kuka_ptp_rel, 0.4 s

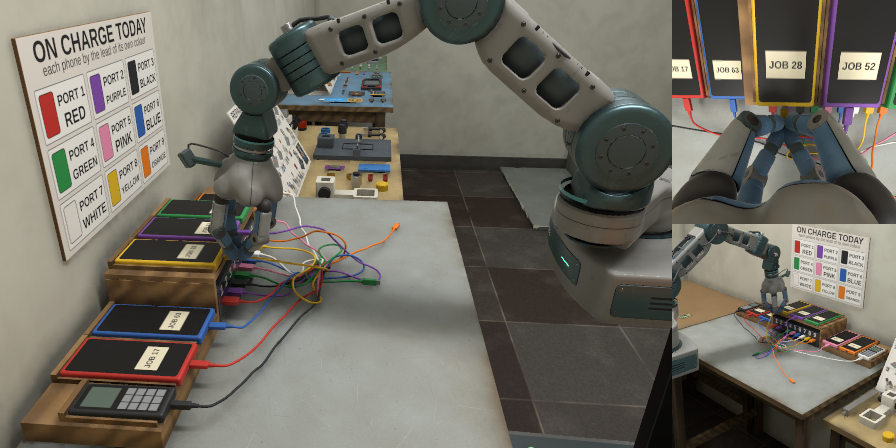R joints -53 58 44 76 -2 49 129, 676 98 119, 18 1 -98, -66 -74 -12, 2, tips 0 -12 159, 14 0 159, 0 8 157, -9 0 157. Torso joints 598. Base. Camera 433 862 530, 11 -90 -42, -99 -12 0

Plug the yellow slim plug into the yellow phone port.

PTP_REL {A1 -2.54, A2 3.03, A3 -1.27, A4 3.38, A5 -0.23, A6 -5.58, A7 -0.32}
GRIP(0.0)
